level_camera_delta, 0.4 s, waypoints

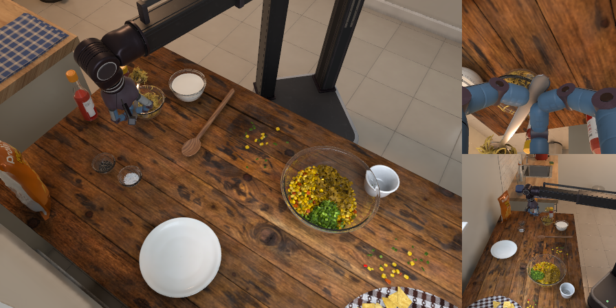R -258 779 651, 6 96 26, -100 4 6, 6, tips 0 -19 133, 6 4 132, -6 4 132. Camera 916, 1 83 55, 100 -1 0

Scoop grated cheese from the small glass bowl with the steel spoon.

R528499484500496500494t500503498i497498497m504497497
